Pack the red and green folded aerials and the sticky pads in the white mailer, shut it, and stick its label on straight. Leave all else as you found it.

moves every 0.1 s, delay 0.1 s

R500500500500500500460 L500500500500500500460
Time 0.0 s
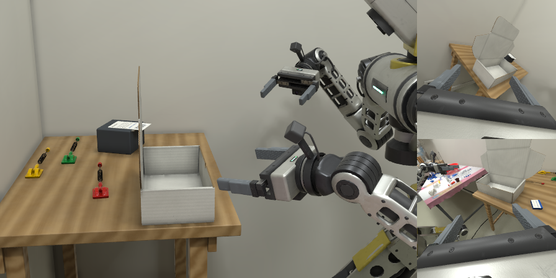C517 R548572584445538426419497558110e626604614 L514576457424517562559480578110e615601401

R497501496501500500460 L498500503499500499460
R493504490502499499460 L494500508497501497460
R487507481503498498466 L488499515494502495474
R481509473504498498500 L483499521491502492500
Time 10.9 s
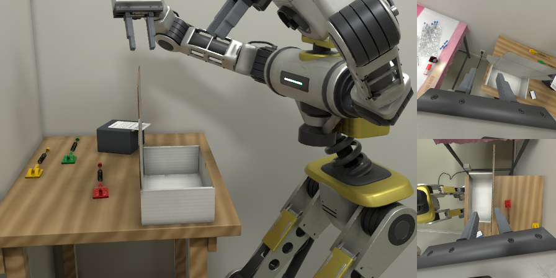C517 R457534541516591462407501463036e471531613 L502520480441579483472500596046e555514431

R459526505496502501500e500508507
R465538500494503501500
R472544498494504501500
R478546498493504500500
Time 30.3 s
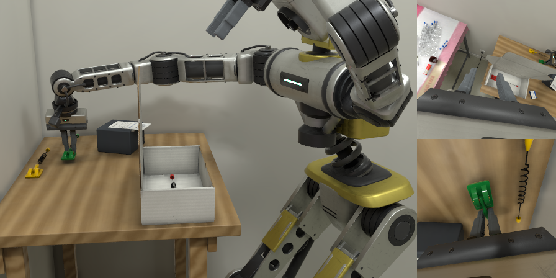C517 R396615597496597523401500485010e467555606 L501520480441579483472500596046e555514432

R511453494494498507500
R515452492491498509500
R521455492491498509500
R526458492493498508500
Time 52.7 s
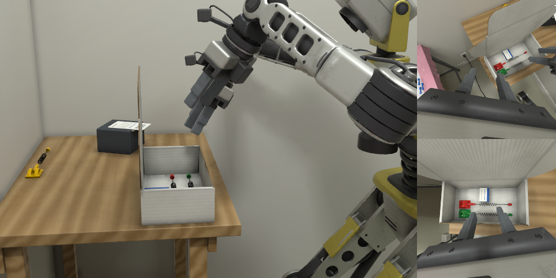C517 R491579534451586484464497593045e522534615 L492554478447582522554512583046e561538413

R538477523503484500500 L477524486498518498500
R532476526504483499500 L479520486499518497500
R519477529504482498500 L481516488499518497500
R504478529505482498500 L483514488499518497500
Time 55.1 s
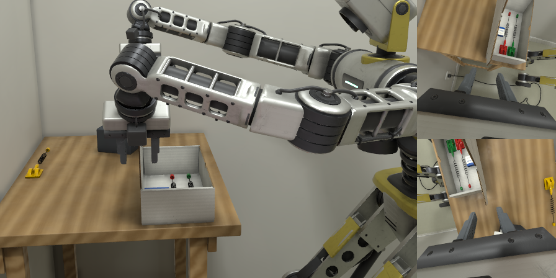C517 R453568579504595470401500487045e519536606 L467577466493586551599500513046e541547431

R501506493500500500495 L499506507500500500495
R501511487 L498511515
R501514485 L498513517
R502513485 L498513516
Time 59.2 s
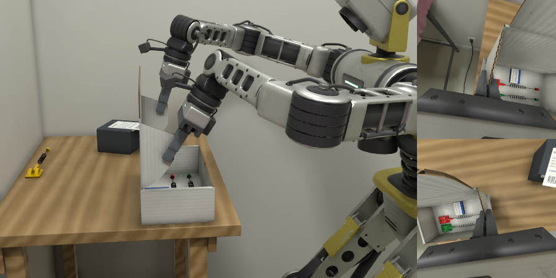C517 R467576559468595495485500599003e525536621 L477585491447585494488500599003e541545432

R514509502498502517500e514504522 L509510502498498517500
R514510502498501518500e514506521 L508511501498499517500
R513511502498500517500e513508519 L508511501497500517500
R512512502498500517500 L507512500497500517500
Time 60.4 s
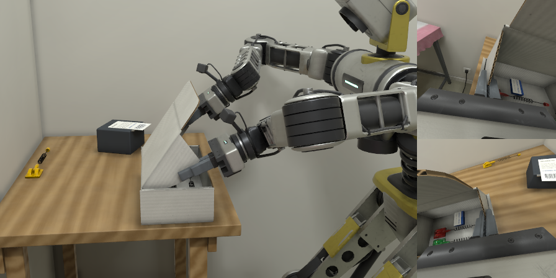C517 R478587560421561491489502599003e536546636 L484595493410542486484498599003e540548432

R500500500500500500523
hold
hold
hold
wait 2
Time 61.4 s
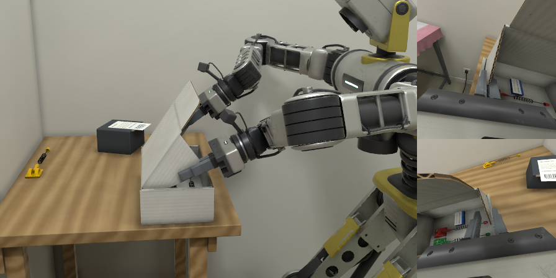C517 R480586561421561490489502599026e536545637 L484595493410541486484498599003e540548433

R518474505503498499515
R512472503507493499500
R505473501511489499500e508483504
R501475499512487499500e507483503
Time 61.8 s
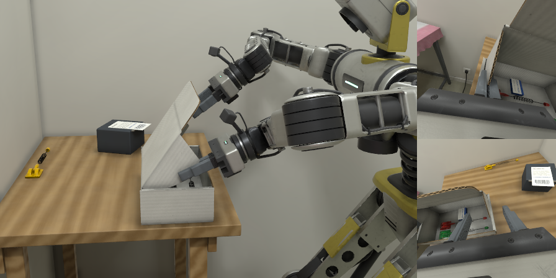C517 R487575562422562490484496599070e540541639 L484595493410541486484498599003e540548433

R500476497512486499500
R500477496512486500500
R500478494512486501500
R500479491512485502500
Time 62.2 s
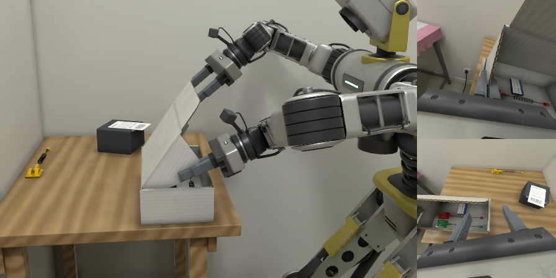C517 R487564561425565486464479591070e542534640 L484595493410541486484498599003e540548433

R500480490511485503500
R501482488511485504500
R502483486510485505500
R503485484509485506500
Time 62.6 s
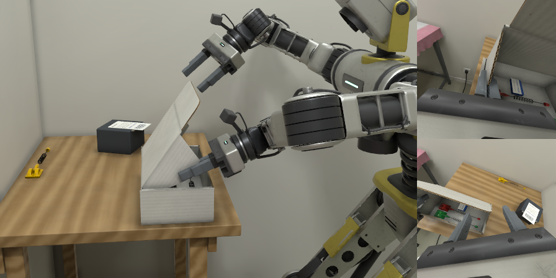C517 R488555557426565480447462576070e541530638 L484595493410541486484498599003e540548433

R503486484509486507500
R503487482508486509500e498491494
R503488481508486510500
R502489481508486510500
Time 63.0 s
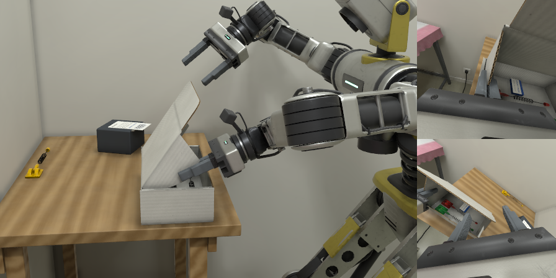C517 R489549549425560472437447556070e540527635 L484595493410541486484498599003e540548433

R501490481508486510500
R499491481507486510500
R498492481507486510500
R496493482507487510500
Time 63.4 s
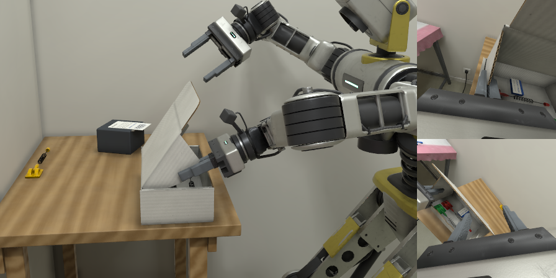C517 R489544541423552463437431535070e538525633 L484595493410541486484498599003e540548433

R494494482507487511500
R493495482506487512500
R491496483506487512500
R490498484506487512500
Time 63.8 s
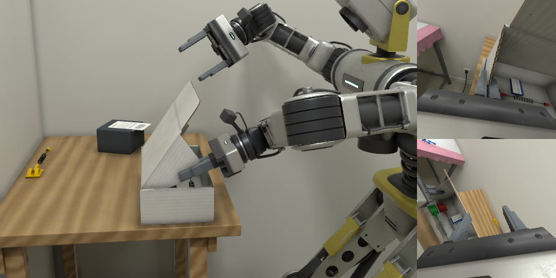C517 R487542533424543452444418515070e536526631 L484595493410541486484498599003e540548433

R490499484506487512500e497503497
R493504486505489511500e497503498
R497508489503492509500
R502514494502496505500
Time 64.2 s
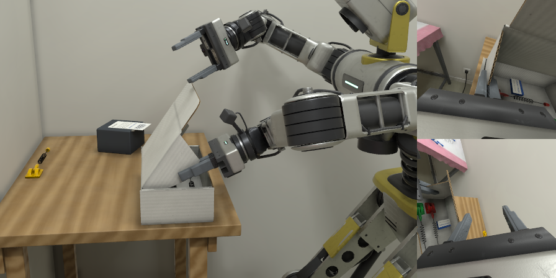C517 R483541526426535442459409498070e534527629 L484595493410541486484498599003e540548433

R505517498
R507515500
R509514501
R509515501500500498500
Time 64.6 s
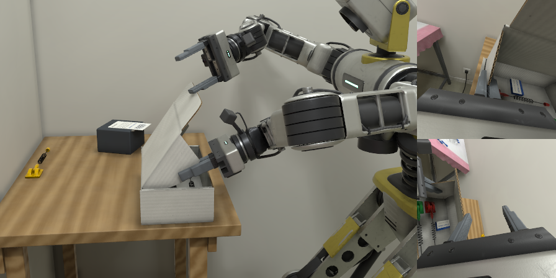C517 R485547525427532440463407495069e533531630 L484595493410541486484498599003e540548433

R508517501500500497500 L500500500500500499500
R505519501501500494500
R503520500501500491500
R499520500502501488500
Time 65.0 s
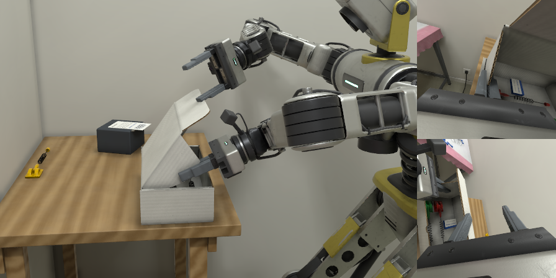C517 R489553525429535439460409494069e533533630 L484595493410540486484498599003e540548433

R496520500503501484500
R494520499503500482500e498492494
R493520499503500481500
R492519499503501481500 L500500500
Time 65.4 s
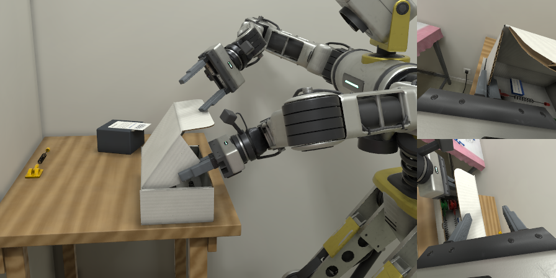C517 R489560525438551441441420492069e532531629 L484595493410541486484498599003e540548433

R492518500502501481500
R492518500502501481500
R491518499503500481500
R491518499503500481500
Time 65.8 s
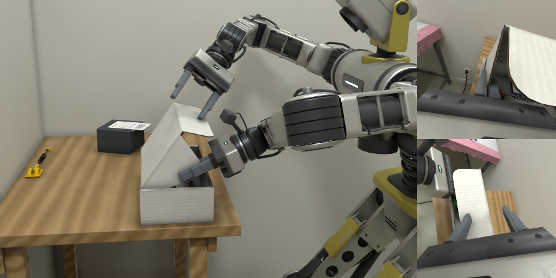C517 R486566525455569443421440490070e530530625 L484595493410541486484498599003e540548433

R491517499503500481500
R491516499503501481500
R491516499503501482500
R490516499503500482500
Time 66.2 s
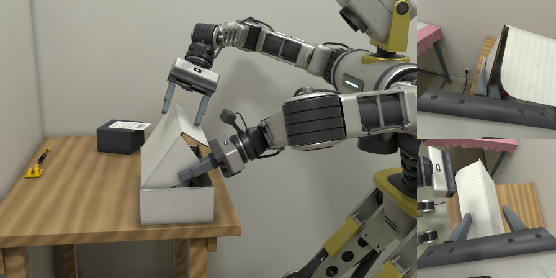C517 R482572524477581446407465487070e525533619 L484595493410541486484498599003e540548433

R489515499503500483500
R490513499502500488500
R492510499501500492470
R496506500
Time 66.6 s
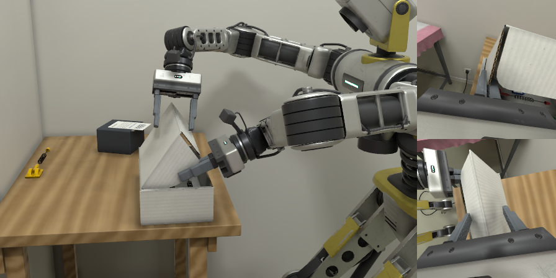C517 R478578524498586449402489486070e520536611 L484595493410541486484499599003e540548433

R500502500
R506501500500501501500
R507501500
R506501500500500501500
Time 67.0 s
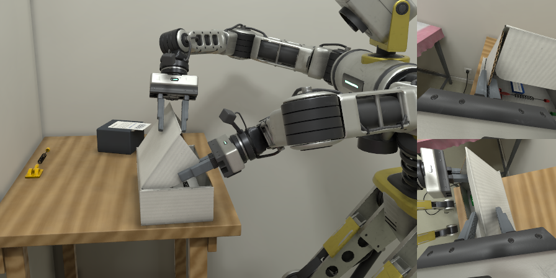C517 R478579524499586450401492487042e520537610 L484595493410542485483499599003e540548433

R505501500
R504501500
hold
hold
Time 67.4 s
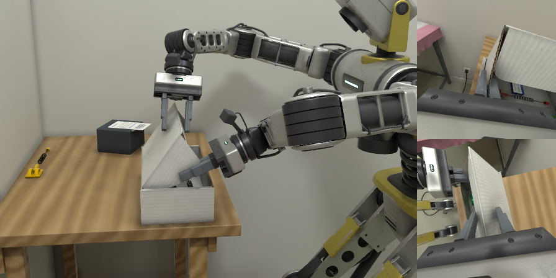C517 R480579524498586450401490487042e521537612 L484595493410542487484498599003e540548433

L499499499500499500520
hold
R502502500500499500500
L500501500500500500500
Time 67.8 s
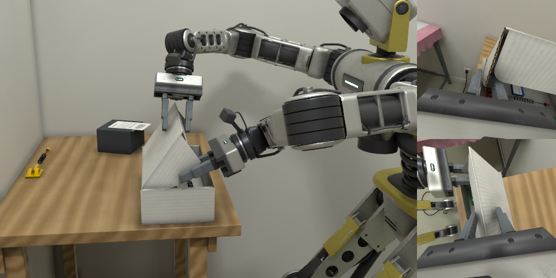C517 R480579524498586450401490487042e521537612 L484595493410542486484498599023e540548433

L502501501
R500501500500500499500 L510501502500500497500
L519499502501501494500
L520496497501503492500
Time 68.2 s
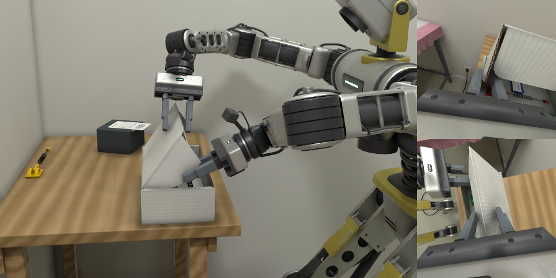C517 R480579524498586449401490487042e521537612 L487595493411544486484498599023e540548433

L518494491500506491500
L511491483499511490500
R501502500500500499503 L505489477499515490478
R500502502 L501489478499516492500
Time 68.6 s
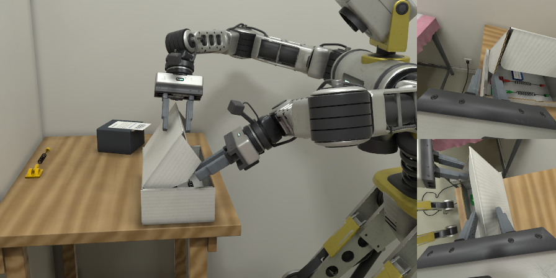C517 R480579523498586449401490487041e521537612 L494592489418556498497500600021e548544423

R499503504501500500500 L499490482499516494500e540488471
R500505504501500504497e503496505 L497491490499518495500
R503508504500500507500 L496493494499519497500
R506513504500500511500 L496493497499519498500
